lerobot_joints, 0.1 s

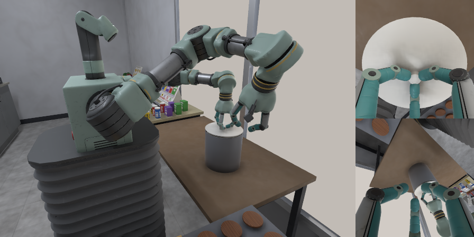R joints 121 -16 99 109 19 140 -57, 428 -311 364, 17 47 -86, -14 88 45, 28, tips 0 -22 146, 19 11 147, -19 11 147. L joints 95 5 -95 65 -118 107 2, 577 -8 202, 0 1 -100, 91 -41 0, 16, tips 0 16 132, 14 -8 132, -14 -8 132. Torso joints 355. Base. Camera 17 -736 589, 37 86 -34, 91 -40 -3
{"right_j1.pos": 121.4, "right_j2.pos": -15.8, "right_j3.pos": 99.2, "right_j4.pos": 109.5, "right_j5.pos": 18.9, "right_j6.pos": 139.6, "right_j7.pos": -57.2, "right_grip.pos": 20, "right_thumb_x.pos": 0.0, "right_thumb_y.pos": -21.8, "right_thumb_z.pos": 146.4, "right_index_x.pos": 19.0, "right_index_y.pos": 11.2, "right_index_z.pos": 146.9, "right_middle_x.pos": -19.0, "right_middle_y.pos": 11.2, "right_middle_z.pos": 147.0, "left_j1.pos": 95.1, "left_j2.pos": 4.7, "left_j3.pos": -95.2, "left_j4.pos": 64.8, "left_j5.pos": -117.9, "left_j6.pos": 106.6, "left_j7.pos": 1.8, "left_grip.pos": 11, "left_thumb_x.pos": 0.0, "left_thumb_y.pos": 16.0, "left_thumb_z.pos": 131.7, "left_index_x.pos": 13.9, "left_index_y.pos": -7.8, "left_index_z.pos": 131.9, "left_middle_x.pos": -13.7, "left_middle_y.pos": -8.0, "left_middle_z.pos": 131.9, "t1.pos": 355.0, "forward.pos": 0.0, "left.pos": 0.0, "turn_left.pos": 0.0}

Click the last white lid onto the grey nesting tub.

{"right_j1.pos": 121.4, "right_j2.pos": -15.8, "right_j3.pos": 99.2, "right_j4.pos": 109.5, "right_j5.pos": 18.9, "right_j6.pos": 139.6, "right_j7.pos": -57.2, "right_grip.pos": 20, "right_thumb_x.pos": 0.0, "right_thumb_y.pos": -21.7, "right_thumb_z.pos": 146.5, "right_index_x.pos": 19.3, "right_index_y.pos": 11.4, "right_index_z.pos": 147.0, "right_middle_x.pos": -19.3, "right_middle_y.pos": 11.5, "right_middle_z.pos": 147.1, "left_j1.pos": 94.2, "left_j2.pos": 4.7, "left_j3.pos": -95.3, "left_j4.pos": 64.9, "left_j5.pos": -118.2, "left_j6.pos": 105.9, "left_j7.pos": 2.3, "left_grip.pos": 1, "left_thumb_x.pos": 0.0, "left_thumb_y.pos": 0.9, "left_thumb_z.pos": 121.1, "left_index_x.pos": -6.2, "left_index_y.pos": 4.1, "left_index_z.pos": 114.7, "left_middle_x.pos": 6.1, "left_middle_y.pos": 3.1, "left_middle_z.pos": 114.8, "t1.pos": 355.0, "forward.pos": 0.0, "left.pos": 0.1, "turn_left.pos": 0.0}
